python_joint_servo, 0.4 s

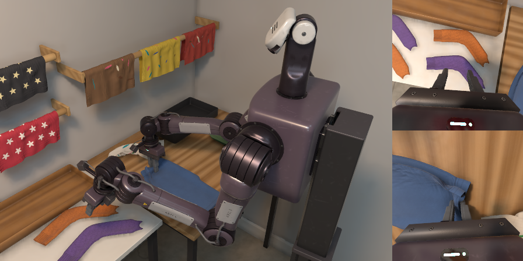R joints 43 -6 -5 39 -32 -88 -43, 604 -105 816, -10 2 -99, 99 -12 -10, 14. L joints 9 -7 20 111 -19 -94 -2, 536 297 961, 42 0 -91, 0 -100 0, 46. Torso joints 794. Base. Camera -166 885 1822, 42 -73 -54, -86 -51 3
right.servo_j([0.748, -0.097, -0.091, 0.688, -0.564, -1.531, -0.752])
right.gripper.move(0.014)
left.servo_j([0.160, -0.128, 0.341, 1.940, -0.333, -1.639, -0.034])
left.gripper.move(0.046)
torso.move(0.794)
base.move(0.000, 0.000, 0.000)

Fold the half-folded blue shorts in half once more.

right.servo_j([0.727, -0.097, -0.095, 0.708, -0.570, -1.538, -0.743])
right.gripper.move(0.005)
left.servo_j([0.162, -0.127, 0.340, 1.939, -0.333, -1.640, -0.033])
